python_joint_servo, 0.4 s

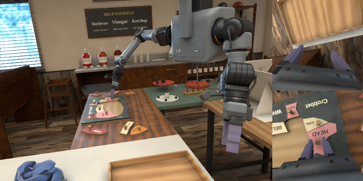R joints 59 106 -103 106 -26 -12 -66, 288 -640 63, 34 -17 -92, -47 -88 -1, 32. L joints 6 6 26 121 17 -108 87, 434 468 173, 34 13 -93, -73 -59 -35, 94. Torso joints 456. Base. Camera 911 740 487, -51 -82 -26, -83 55 -7
right.servo_j([1.035, 1.843, -1.796, 1.854, -0.457, -0.216, -1.160])
right.gripper.move(0.032)
left.servo_j([0.097, 0.106, 0.458, 2.110, 0.288, -1.882, 1.511])
left.gripper.move(0.094)
torso.move(0.456)
base.move(0.000, 0.000, 0.000)

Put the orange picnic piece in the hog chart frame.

right.servo_j([1.043, 2.045, -1.883, 1.861, -0.351, -0.045, -1.400])
left.servo_j([0.096, 0.105, 0.458, 2.109, 0.288, -1.879, 1.511])
torso.move(0.457)
